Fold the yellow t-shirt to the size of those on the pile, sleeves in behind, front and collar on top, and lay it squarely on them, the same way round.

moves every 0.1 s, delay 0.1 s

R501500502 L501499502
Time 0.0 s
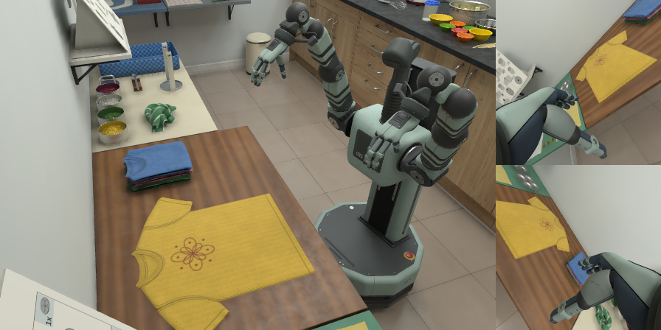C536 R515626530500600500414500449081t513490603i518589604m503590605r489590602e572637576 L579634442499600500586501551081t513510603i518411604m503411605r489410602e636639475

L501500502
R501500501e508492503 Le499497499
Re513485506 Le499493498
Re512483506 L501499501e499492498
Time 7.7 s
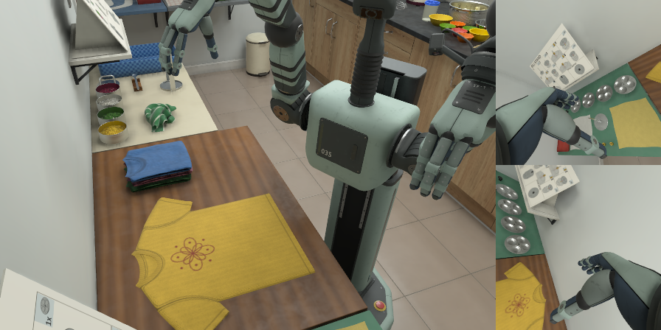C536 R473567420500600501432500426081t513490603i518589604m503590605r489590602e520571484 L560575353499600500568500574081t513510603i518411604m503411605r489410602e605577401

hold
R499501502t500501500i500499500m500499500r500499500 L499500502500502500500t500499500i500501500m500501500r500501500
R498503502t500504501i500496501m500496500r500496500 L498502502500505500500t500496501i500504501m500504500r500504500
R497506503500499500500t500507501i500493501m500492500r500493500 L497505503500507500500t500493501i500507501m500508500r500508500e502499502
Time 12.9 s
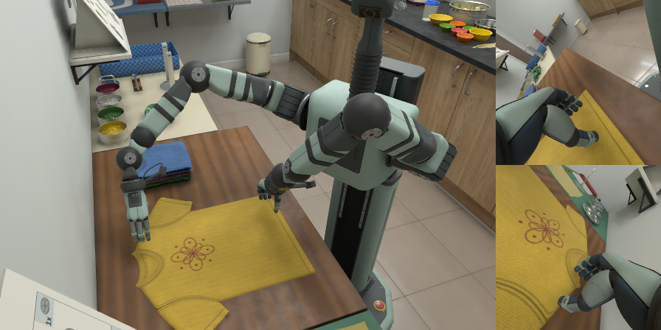C536 R426697439500600500523500403050t512508605i518570606m503571605r490571602e462612506 L515696468500600500534500406049t512492604i518430606m503429605r490428602e556594416

L501502504500501501500e498507495
R501500500 Le499504496
hold
hold
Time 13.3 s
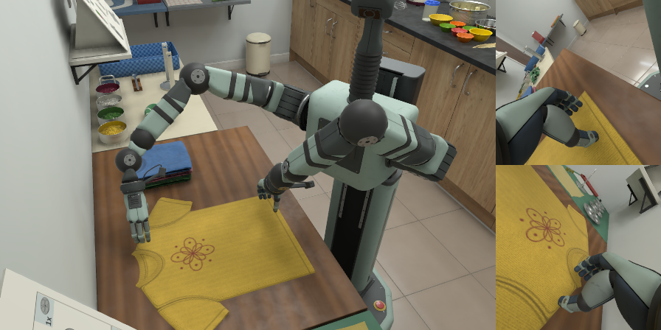C536 R426698439500600500524500403050t512508605i518570606m503571605r490571602e462613505 L515697469500600500533500405049t512492604i518430606m503429605r490428602e555596415

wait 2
R502498501
R503497501 L502499500
hold
L502499501
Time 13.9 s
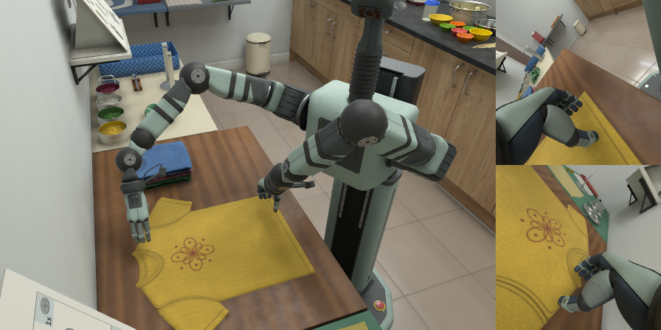C536 R426697439500600500524500403050t512508605i518570606m503571605r490571602e462612506 L515697469500600500533500405049t512492604i518430606m503429605r490428602e556596415

hold
hold
R502500500
R502501500 L501501500
R503503500 L502503500
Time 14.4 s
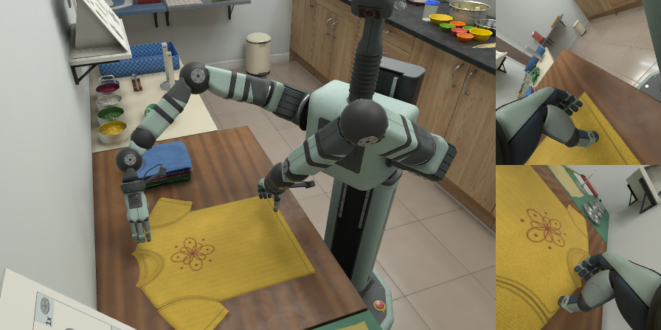C536 R426698439501600500524500403050t512508605i518570606m503571605r490571602e462612505 L515697469500600500533500405049t512492604i518430606m503429605r490428602e555596415

R503505500 L502504500
R503506500499500501500 L501505500
R502507500 L501506500
R502508500 L501507500
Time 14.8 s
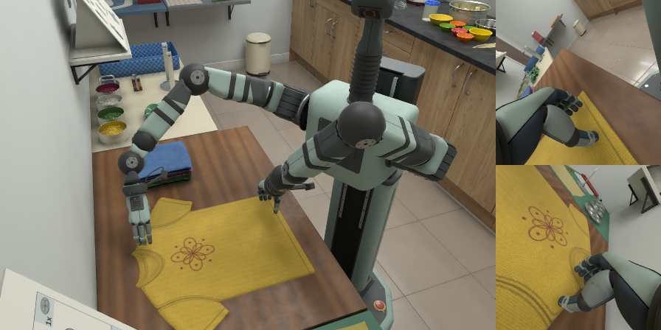C536 R427700439500600500524500403050t512508605i518570606m503571605r490571602e461614505 L515700469500600500533500405049t512492604i518430606m503429605r490428602e554597415

R503507500 L501507500
R503506499 L501506500501500499500
R503505500 L502505500e497509494
R502504500 L502503500500500500500e499509491
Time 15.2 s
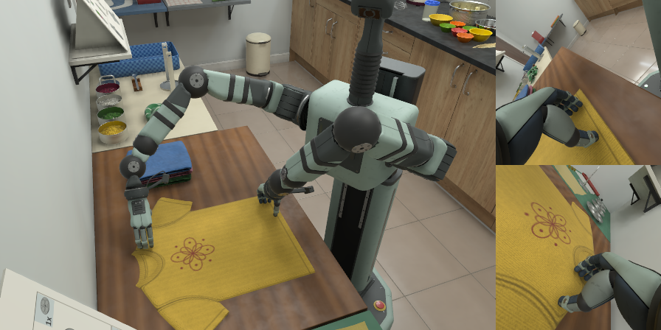C536 R428704439500600499524499403050t512508605i518570606m503571605r490571602e461615505 L515703469501600500533500405049t512492604i518430606m503429605r490428602e553600414

R502502500 L501501500e500507491
hold
L501500500
hold
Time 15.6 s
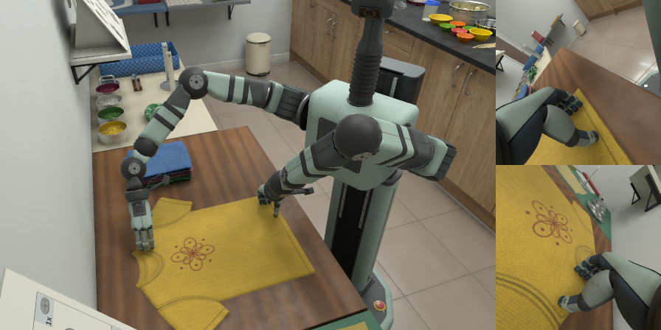C536 R428704439500600499524499403050t512508605i518570606m503571605r490571602e461616504 L515703469500600500533500405049t512492604i518430606m503429605r490428602e553602412

hold
R501500500 L501501500
hold
R502501500 L501502500
R502502500 L501503500
L501504500i500499500
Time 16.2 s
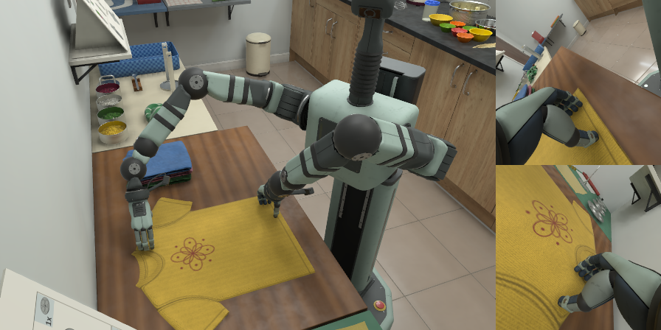C536 R428705438500600499524499403050t512508604i518570606m503571605r490571602e461616504 L515704469500600500533500405049t512492604i518430606m504430605r490428602e553602412

R501502501
L502504499
hold
Ri500501499
Rt501501500 Li500498500
Rt501502500i500499500m500498500r500498500 Lt500498500i500501500m500501501r500502500
Rt501506500i500496500r500495500 Lt500494500i500503500m500501500r500505500
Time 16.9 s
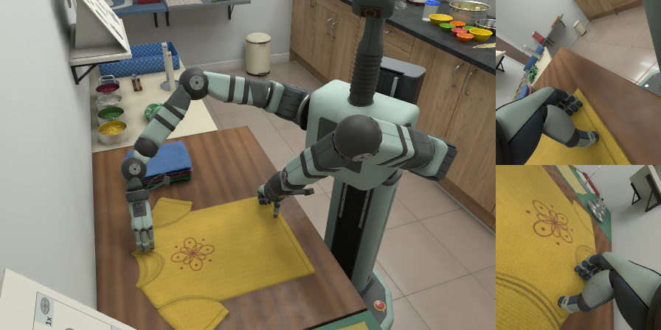C536 R428705438499600499524499403050t512508604i518571605m503571605r490571602e461616504 L515704469500600501533501405050t512492604i518430605m503430605r490429602e553602412

Rt501517498i500490499m500495499r500494500 Lt501484499i500508500m500504500r500507500
Rt502526496i500486499m500493499r500495500 Lt502475496i500513498m500507499
Rt502527494i500485498m500491499r500495500 Lt502473494i500516497m500509499r500504500
Rt501515497i500490499m500492500r500493500 L501503499t502479494i500515497m500510499r500506500
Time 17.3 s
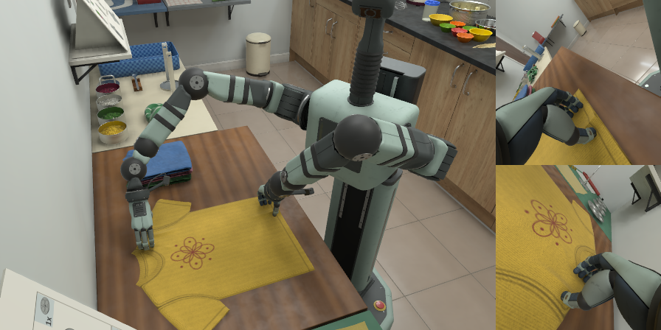C536 R428705439500600499524500403025t514525603i518560604m503565604r490565602e461616504 L515704470500600501533501405028t513477603i518438605m503435604r490435602e552602412

Rt500503500m500494500r500491500 Lt500494499i500508499r500508500
Rt499495502i500498500m500496500r500491500 L502501499t500503502i500502501m500504501r500508500
Rt499494502 Lt499506503m500502501r500507500
Rt499492502i500502501m500500501r500499500 Lt499508503i500497501m500499501r500501500
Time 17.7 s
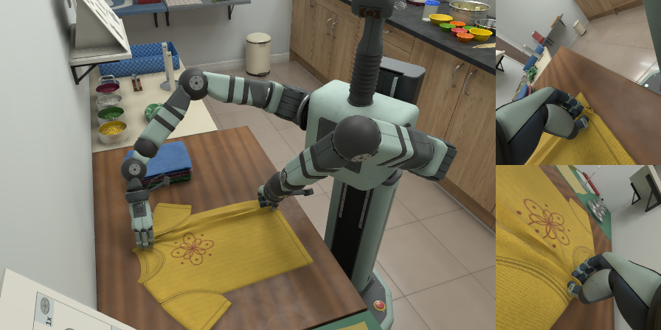C536 R428705438500600499524499403012t514531602i518554604m504557604r490555602e461616504 L515704469500600500533500405010t514468602i518447604m504443604r490444602e553602412

Rt499488502i500507501m500505501r500506500 L502501500t499513502i500492501m500495501r500495500
Rt499486502i500510501m500507501r500510500 Lt499516502i500489501m500492501r500490500
Rt499487502i500510501m500507501r500509500 Lt500515501i500489501
Rt499489501i500508501m500506501 Lt500512501i500491501m500494501
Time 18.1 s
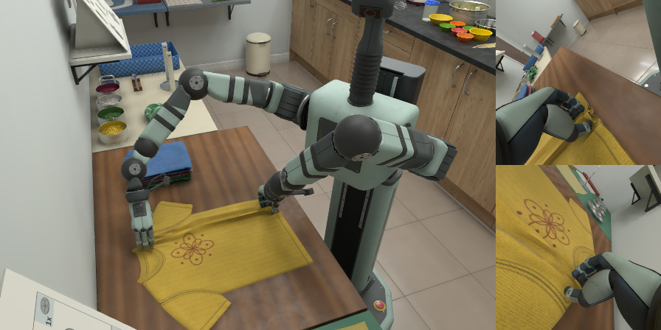C536 R428705438500600499524499403028t513521604i518560605m504562605r490561602e461616504 L515704469500600500533500405027t512480604i517440605m504439604r490438602e553602412

Rt500491501i500506501 Lt500509501i500493501m500495501
Rt500492500i500505500
Rt500499500i500499500m500499500r500498500 Lt500500501i500500501m500500501r500502500
Rt501506500i500497500r500495500 Lt501492499i500503499m500501500r500505500
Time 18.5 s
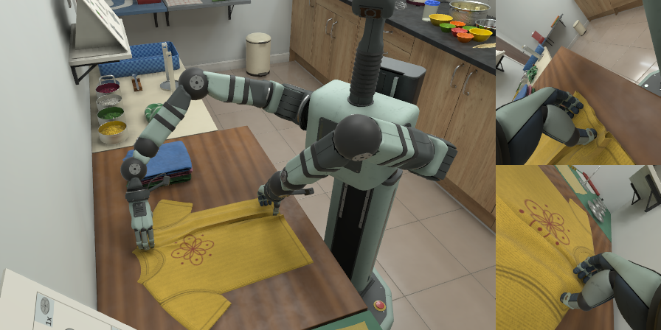C536 R428705438500600499524499403042t512512604i518566605m504566605r490565602e461616504 L515703469500600500533500405042t512489605i517434606m504435605r490435602e553602412

Rt501519497i500490499m500495499 Lt502478496i500511498m500505499
Rt503532491i500484496m500491498 Lt503466489i500518495m500509497
Rt504537485i499479494m500489497r500498500 Lt504465485i500520494m500511497r500503500
Rt503524490m500491498r500496500 Lt502479491i500514496m500509498r500504500
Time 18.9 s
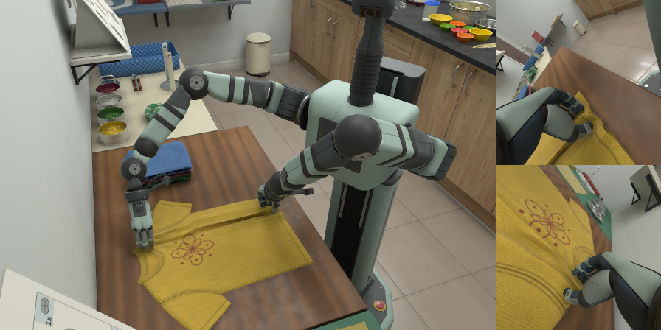C536 R428705439500600499524499403004t514538598i517553603m504557603r490560602e461616504 L515704469500600500533500405003t514461598i518448602m504443603r490440602e552602412

Rt500506499i500492499r500494500 Lt500495499i500506499m500505500r500506500
Rt500503500i500493499m500497500r500496500 Lt500501502i499505500m500502501r500505500
Rt499494503i500498500m500500501r500499500 Lt499504503i499503500r500505500
Rt498485505i500504501m500503502r500503500 Lt499506503i500502500m500501501r500504500
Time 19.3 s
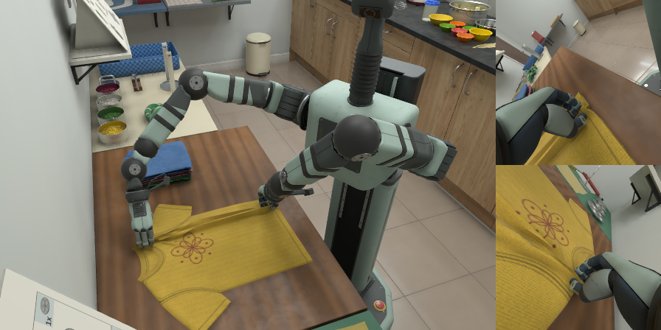C536 R428705439500600499524499403002t514539600i517553604m504554603r490555602e461616504 L515704469500600500533500405002t514461599i517448604m503446603r490446602e552602412

Rt498482504i500506501 Lt499507503i500500501
Rt499483503i501506501m500504501r500503500 Lt500506503m500500501r500503500
Rt500487501i501506501m500504501 Lt500506502i500499501
Rt500490501i501505501
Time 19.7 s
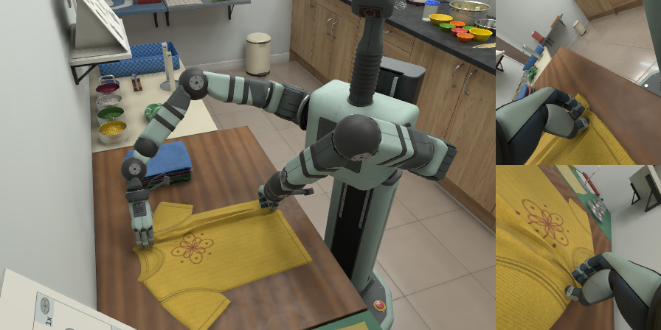C536 R428705439500600499524499403022t513523604i518557605m504557605r490558602e461616504 L515704470500600500533500405007t513468602i517449604m503446604r490449602e552602412

Lt500503501
Rt500502501i500499501m500498501r500498500 Lt500503501i500498500
Rt501514497i499493498m500497499r500495500 Lt500504502i500497501m500499501r500498500
Rt503528491i499486495m500492497 Lt500506501i500496501m500498501r500494500
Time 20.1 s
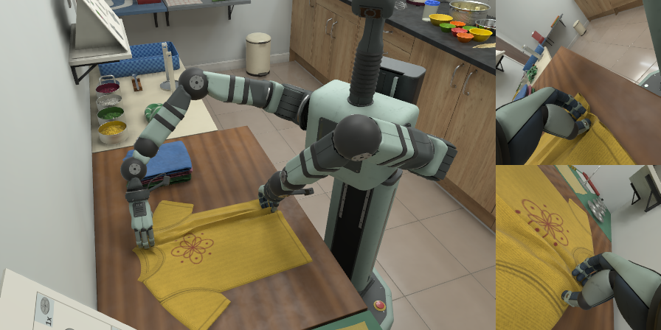C536 R428705438500600499524499403028t513518605i518558606m504558606r490558602e461616504 L515704469500600500533500405011t513471603i517448604m503446604r490450602e552602412

Rt504537483i499480492m500489495r500495500 Lt500506501i500496501r500494500
Rt503523490i500487496m500492498 Lt499507501i500496501m500497501r500495500
Rt501512495i500491498m500496499r500497500 Lt499506501i501495501
Rt501513494i500489497m500495499r500497500 Lt499503501i501498501m500499501r500501500
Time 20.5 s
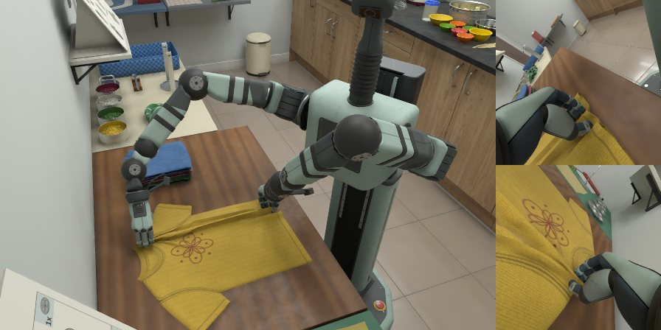C536 R428705439500600499524499403002t514536600i517551603m503552603r490552602e461616504 L515704469500600500533500405017t513475604i517446605m503445605r490444602e553602412

Rt501511495i499490497m500495499r500497500 Lm500500501
Rt501514494i499488496m500494499r500497500 Lt500498500i500502500m500503500r500504500
Rt501513495i499489497r500497500 Lt501492498i500504499m500502499r500506500
Rt501511496i500490497m500496499 Lt502478492i499512496m500506498r500506500
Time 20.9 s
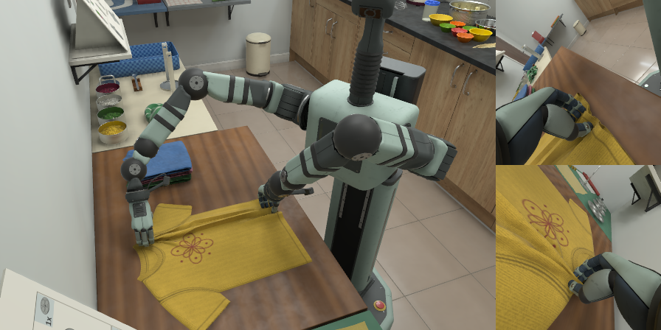C536 R428705439500600499524499403002t514536601i517550604m503550604r490549603e461616504 L515703469500600500533500405015t513475604i518447605m504447605r490447602e553602412

Rt501509497i500492498r500498500 Lt504468485i499517493m500508496
Rt501514494i500489496m501494498r500498499 Lt504471484i499517493m500509497
Lt504474485i499516493m500508497r500502500
Rt503523488i500483493m501491497r500498500 Lt504474484i500517492
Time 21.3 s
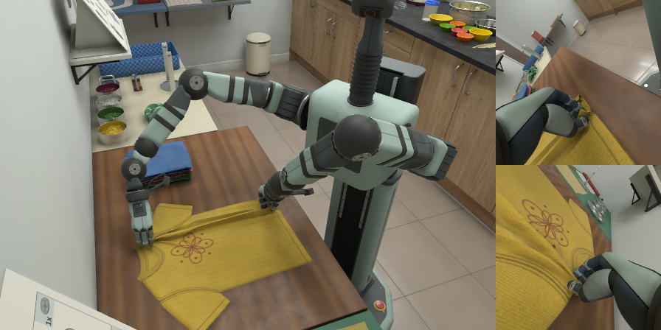C536 R428705438500600499524499403002t514535602i517550605m503550604r490547602e461616504 L515704469500600500533500405001t513464601i517452604m503450603r490451602e552602412

Rt503527484i499481491m500490496 Lt505473484i501518492m501508497r500502500
Ri498480491 Li503519492r500502500
Rt502528483m500490495r500498500 Lm501509497
Rm501490495 Lt504472483i500520491r500502500
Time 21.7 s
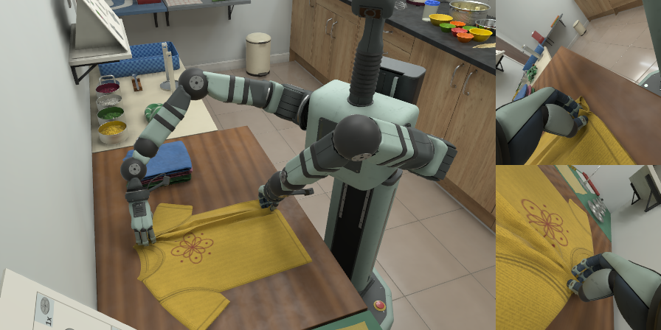C536 R428705438500600499524499403000t515536602i520549605m503549604r489546603e461616504 L515704469500600500533500405000t514464602i517451604m504451604r489453603e552602412

Ri497479490m501490495 Lt504472483m500510496
Rt503528482m501489495r500498499 Li499520491r500502500
Ri498478490 Lt504471483
Lt505471482i500521490
Rt503529482 Lr500501499
Ri499478489 Lm501510496
hold
Rt504529482m500489495 Lt505470482r500501500
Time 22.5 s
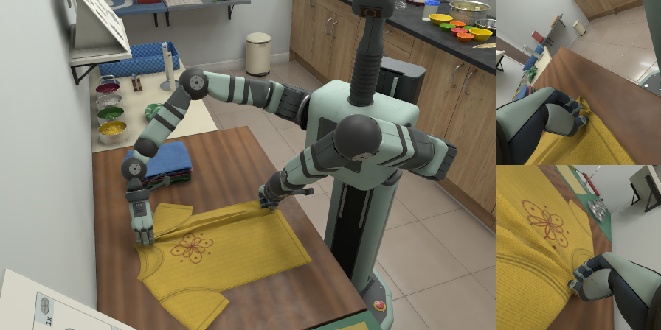C536 R428705438500600499524499403000t514536602i518550605m504548605r489544602e461616504 L515704469500600500533500405000t513464602i517451605m504452605r489456602e553602412

L502501499m500510495
R501500500
R501499499i499477489 L502499498i500522490m500511495r500501500
R502496498r500499500 L502496497t505470481
R502492496 L503493496r500501500
R503490495 L504490496t505469481r500501500
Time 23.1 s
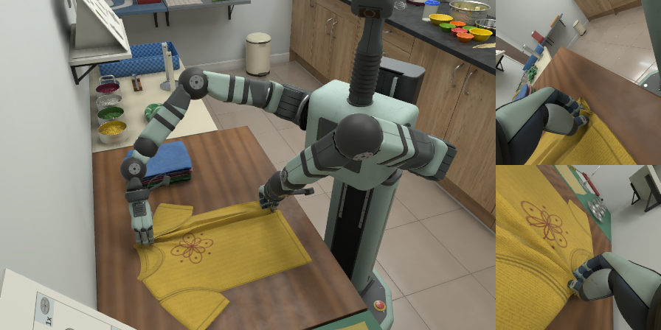C536 R428704438500600499524499403000t514536602i517549605m504547605r489543602e461615504 L515702468500600500533500405000t513464603i516451605m503452605r489456602e554601411

R504487494 L504488495i500523489
R504486493 L504487494m501511495r500501500
R504484492500499500500 L504485492
R504483491 L505484491t505468480r500502500
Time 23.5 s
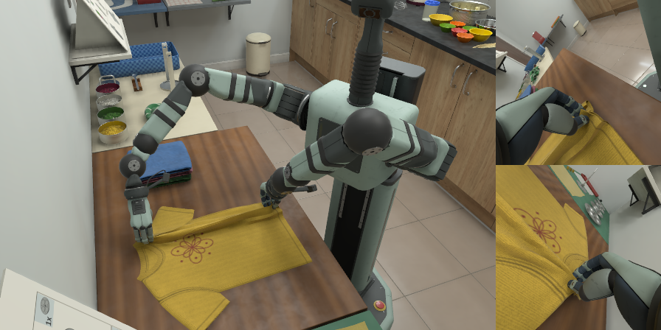C536 R429698435500600499525499403000t514536602i517549605m504547605r489543602e462612503 L517697465500600500533500405000t514464603i517452605m505452605r489457603e558596410

R505482490 L505483490m500512494
R505481489 L506482488m499512494
R506481488 L506482487
R506481486 L506481486
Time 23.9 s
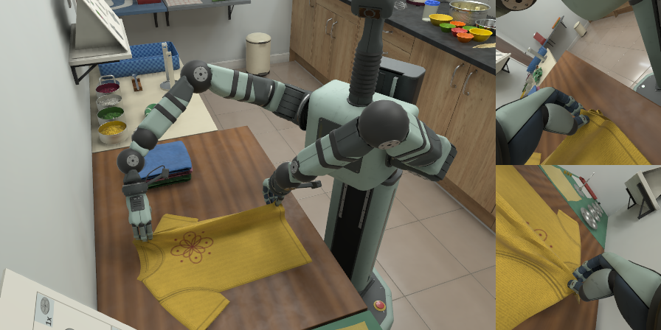C536 R431691430500600499525499403000t514536602i517549605m504547605r489543602e464609501 L519689460500600500533500405000t514464603i517452606m503452605r489458603e565591407

R506480485500499501500 L506481485
R507480484 L507481485i499524488
R508480484 L508481484
R507480483 L508481483
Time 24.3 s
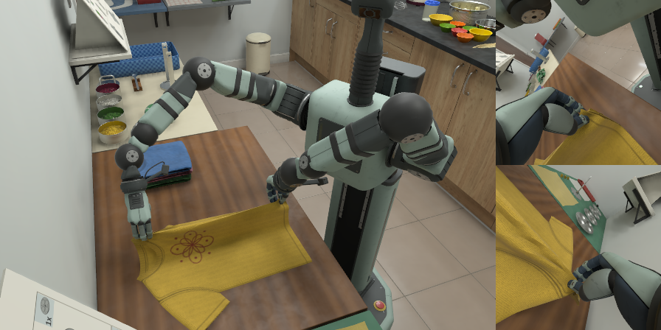C536 R433683423499600499526500403000t514536602i517550605m504547605r489543602e466605498 L521681454500600500533500405000t513464603i517452606m502453605r489458603e573586405

R507481483500499500500t504530482 L507482483
R508482482 L507483482
R507484482m500489495r500499500 L507483482
R508484482t504530481i499476489 L508484482
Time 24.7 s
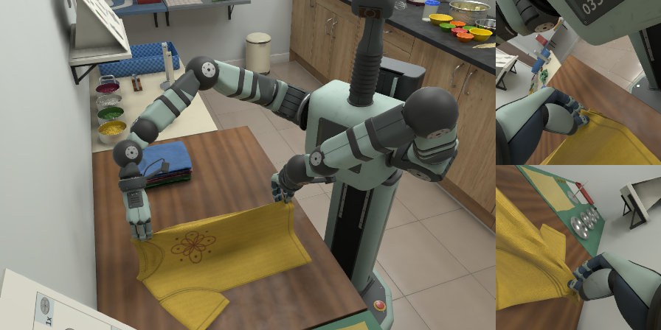C536 R435675415500600499527500404000t514536603i517550606m503547605r489543602e469604493 L524674446500600500533500405000t514464603i517452606m502453605r489458603e582582402

R508485483 L508486483
R507486484r500499500 L508487484
R507487485t504531481i498475488m502489495 L507488484
R506488486r500499500 L506489485
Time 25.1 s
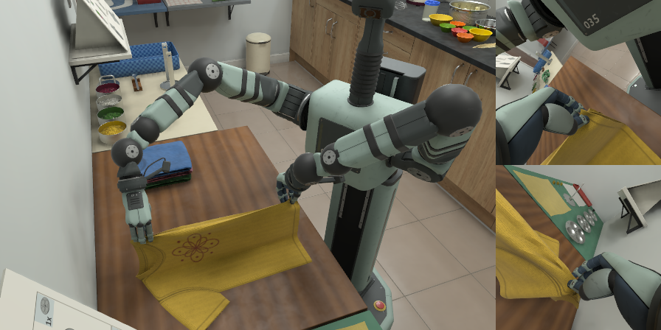C536 R438669408500600499527500404000t514536603i518549606m503547605r489542602e471603488 L526668439500600500533500405000t514464603i517452606m502453605r489458603e590580400

R506490487500499500500t504532480m501488494 L505490487
R506491489m500488494r500499500 L505491489
R505493491 L504493490
R504494493r500499500 L503494492
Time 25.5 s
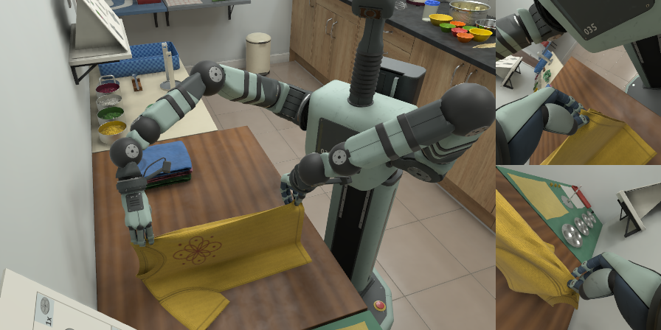C536 R440666403500600500527500404000t515536603i519549606m502545605r489541602e473603485 L528664433500600500533500405000t514464603i517452606m502453605r489458603e594580399

R503495494 L503496495
R502497496 L503498497
R502498499 L502499498
hold
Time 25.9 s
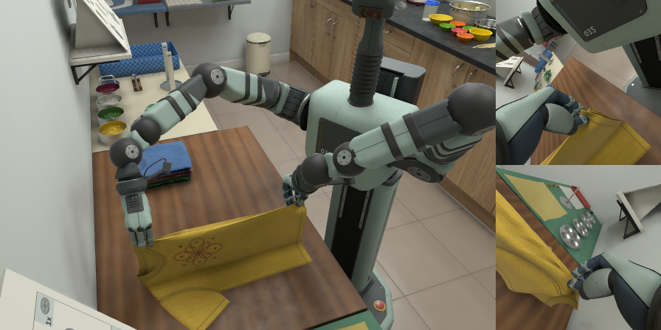C536 R441665401500600500527500404000t515536603i519549606m502545605r489541602e473604483 L529663431500600500533500405000t514464603i517452606m502453605r489458603e596580399

L501499501
hold
hold
hold
hold
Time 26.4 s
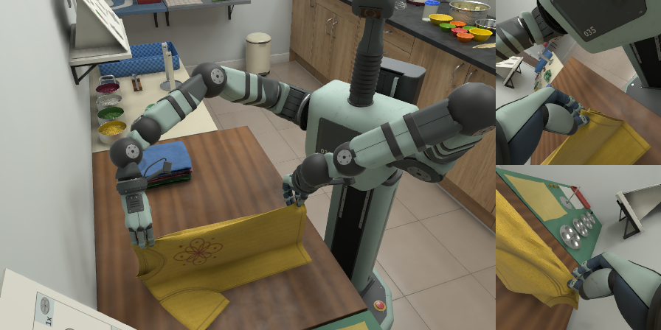C536 R441665401500600499527500404000t515536603i519549606m502545605r489540602e473604483 L529663431500600500533500405000t514464603i517452606m502453605r489458603e596579399

hold
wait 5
Le501507492
Le503513483
R501499500 Le504518479
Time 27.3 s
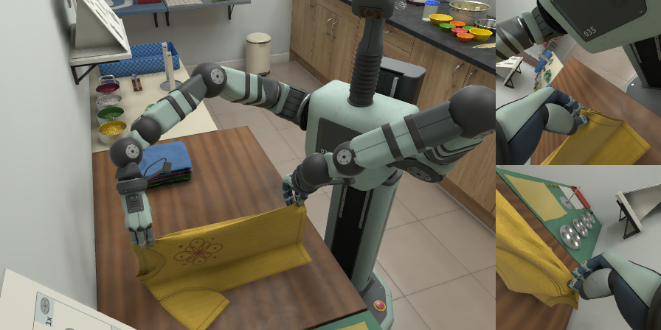C536 R441665401500600499527499404000t515536603i519549606m502545605r489540602e473604483 L529663432501600500533500405000t514464603i517452606m502453605r489458603e597582396

Le503519479
Le501521480
Le500521481
Le499521483
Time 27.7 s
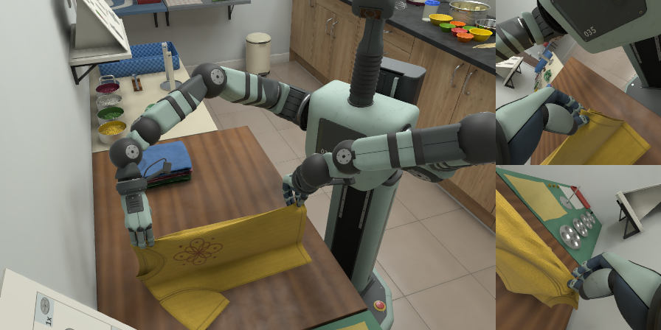C536 R441665400500600499527500404000t515536603i519549606m502545605r489540602e473604483 L529663431500600500533500406000t514464603i517452606m502453605r489458603e598590387

L501500501
hold
R501500502
R501501502 L501501502
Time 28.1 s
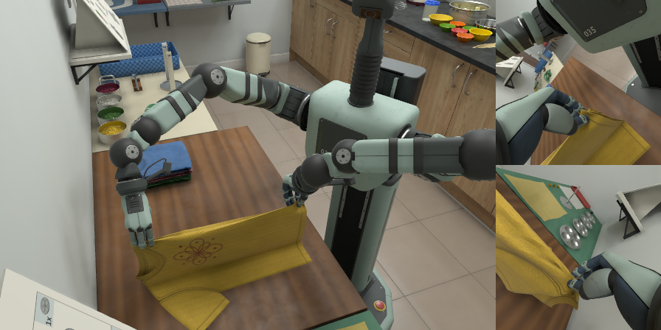C536 R441665401500600499527500404000t515536603i519549606m502545605r489540602e473604483 L529663431500600500533500406000t514464603i517452606m502453605r489458603e598593385

R501502502 L500502502
R501503502 L500503502
R500503503 L500504502
R500503503 L501504504
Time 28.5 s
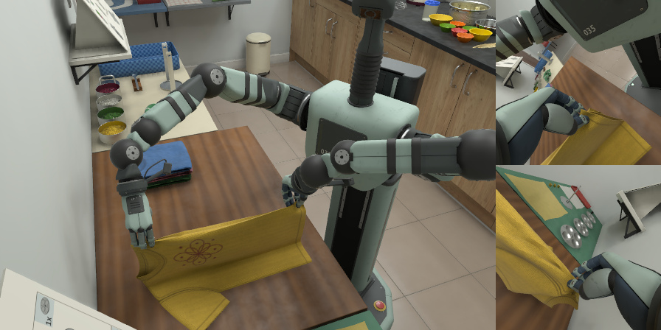C536 R440666401500600500527500404000t515536603i519549606m502545605r489540602e473604484 L528665432500600500533500406000t514464603i517452606m502453605r489458603e597594385

R500505504 L500505505
R500506505499500500500 L500506506
R499507507 L499507506
R498507508499500500500 L498508507
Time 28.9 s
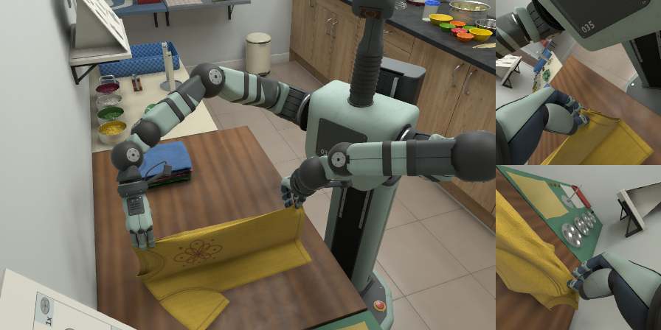C536 R439669403500600499527499404000t515536603i519549606m502545605r489540602e472605485 L528668434500600500533500406000t514464603i517452606m502453605r489458603e595594385

R498508509499500500500 L498509509499500500500
R498510511498500499500 L498510511
R497511512 L497511512499500500500
R497512514498500499500 L497512513499500500500
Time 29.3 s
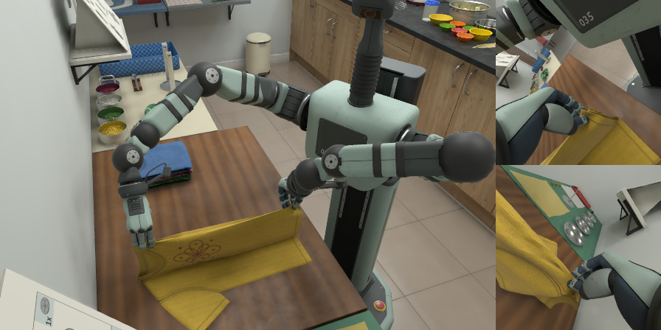C536 R438673407501600497527496404000t515536603i519549606m502545605r489540602e470605489 L526672438501600499533499405000t514464603i517452606m502453605r489458603e590595386

R496513515497500499500 L497513514498500500500e482506502
R496513516497500499500 L496514516
R496514517497500500500 L496515517498500499500
R495515518497500499500 L495514517498500499500
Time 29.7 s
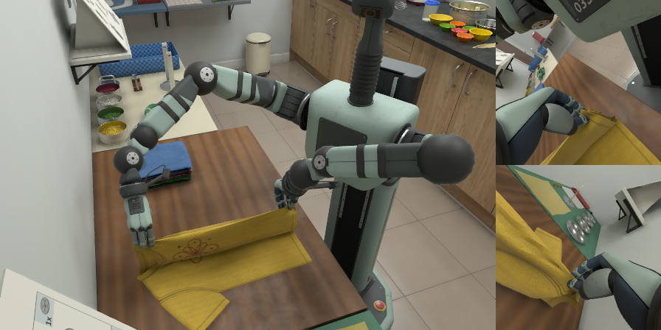C536 R436680414502600492527492404000t515536603i519549606m502545605r489540602e466607494 L524678444502600496533496406000t514464603i517452606m502453605r489458603e582597388

R494514518496500499500 L495514518498500500500
R494515519496500499500i497475487 L495515519498500500500
R495515520496500499500e490515518 L495515519498500499500
R495515520496500498500e491516518 L495515519498500499500
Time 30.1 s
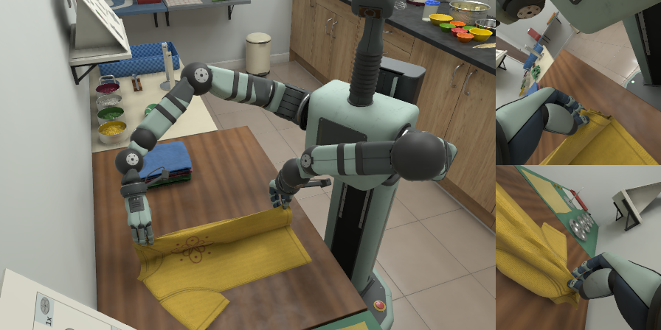C536 R433687423504599486527485405000t515536603i519549606m502546605r489540602e463611502 L521686453503600493532492406000t514464603i517452606m502453605r489458603e572599392

R495514519495500498500 L495515519497500500500
R495514519495500499500 L496514519497500500500
R495513518495500499500 L496513518497500500500
R495512518495500498500 L496513517497500499500
